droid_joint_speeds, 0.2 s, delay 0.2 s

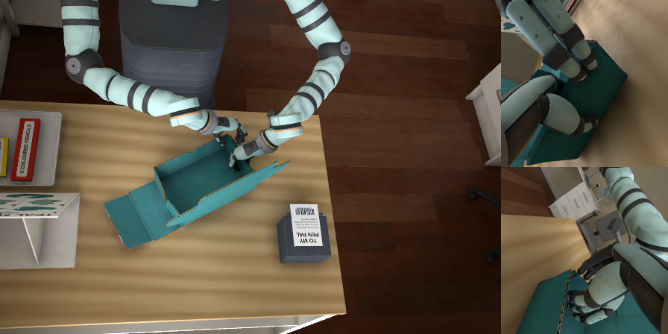R joints 61 12 -48 81 89 -67 -31, 469 150 76, 19 26 -95, -24 95 21, 28, tips 13 19 105, 17 59 105, 4 60 105. L joints 43 51 -38 95 97 -70 -24, 520 183 27, 12 4 -99, -25 97 1, 7, tips 14 -30 103, 18 -50 105, 4 -48 104. Torso joints 208. Base. Camera 1066 -64 1221, -40 21 -89, 7 98 19

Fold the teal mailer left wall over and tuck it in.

[0.00, 0.00, 0.00, 0.00, 0.00, 0.00, 0.00, 0.65, 0.000, 0.000, 0.000, 0.000, 0.000, 0.000, 0.000, 0.000, 0.000, -0.01, 0.02, 0.01, 0.01, 0.01, 0.00, -0.01, 1.00, -0.002, -0.008, 0.000, 0.002, 0.008, -0.004, -0.001, 0.009, -0.004, 0.000, 0.000, 0.000, 0.00]
